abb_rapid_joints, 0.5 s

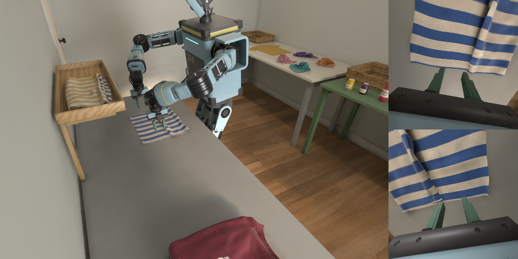R joints 92 25 -112 94 85 -67 -21, 422 -114 872, -6 -1 -100, 100 1 -6, 40. L joints 90 40 -110 101 83 -69 -27, 405 200 875, -9 0 -100, -100 0 9, 39. Torso joints 514. Base. Camera 715 1285 1611, -36 -75 -56, -90 44 0
T_ROB_R: MoveAbsJ [91.8,24.9,-112.0,93.5,85.2,-67.4,-20.6], vmax, fine, tool0;
T_ROB_R: g_MoveTo 40.1;
T_ROB_L: MoveAbsJ [90.3,39.6,-109.7,100.9,83.5,-69.1,-27.1], vmax, fine, tool0;
T_ROB_L: g_MoveTo 39.4;
Set_torso [514.1];
Set_base [0.0,0.0,0.0];

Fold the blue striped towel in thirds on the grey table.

T_ROB_R: MoveAbsJ [91.4,22.0,-111.4,84.1,87.1,-66.7,-27.1], vmax, fine, tool0;
T_ROB_L: MoveAbsJ [90.2,35.6,-108.9,89.8,85.8,-67.9,-34.3], vmax, fine, tool0;
